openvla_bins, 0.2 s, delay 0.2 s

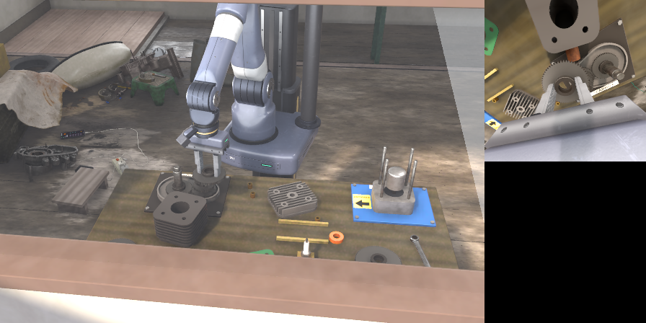R -91 23 1438, 2 83 56, -93 -19 32, 39. Base. Camera 961, -2 -83 -56

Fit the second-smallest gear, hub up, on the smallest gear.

101 117 144 128 128 128 68 128 128 128
